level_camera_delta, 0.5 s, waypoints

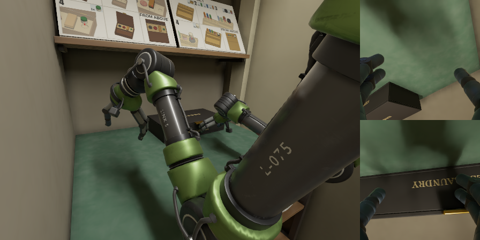R 172 302 821, -35 71 61, -87 0 -50, 101, tips 0 -60 146, 12 58 147, -12 58 147. L -168 203 509, -18 93 33, -96 -24 15, 100, tips 0 59 145, 12 -58 146, -12 -58 147. Base. Camera 355, 1 31 95, 100 -4 0

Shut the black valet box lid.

R532495460498496497508t500496500i500504500m500504500 L500500500500500500501t500501500i500499500m500499500 B500500500
